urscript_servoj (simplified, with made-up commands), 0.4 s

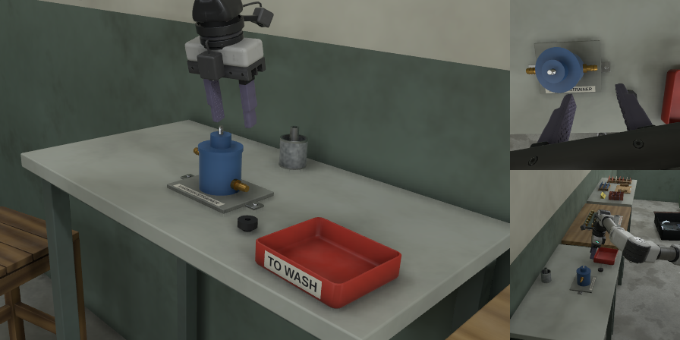R joints -68 108 86 110 85 84 -77, 738 110 1016, 21 11 -97, 56 -83 3, 52. Torso joints 641. Camera 435 -712 1241, 36 87 -34, 93 -37 4
servoj([-1.1798, 1.8796, 1.4929, 1.9126, 1.4821, 1.4594, -1.3508])
rq_move(135)
set_torso([0.641])

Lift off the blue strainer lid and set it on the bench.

servoj([-1.3215, 1.8396, 1.4827, 1.9269, 1.5731, 1.3737, -1.0187])
